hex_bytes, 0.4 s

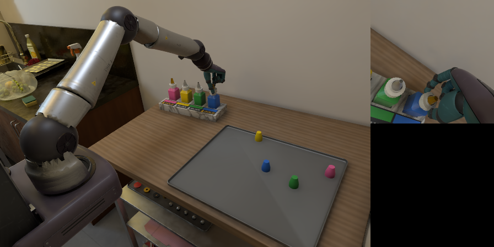R 70 501 1069, 1 100 -3, 67 2 75, 12, tips 2 27 125, 29 63 126, 7 45 69, -10 42 61, -22 40 55. Base. Camera 627, -6 53 85, 99 11 0

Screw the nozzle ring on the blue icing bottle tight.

800800800800800800F8C8528077E77C3810800800800800800800800800800800800800800
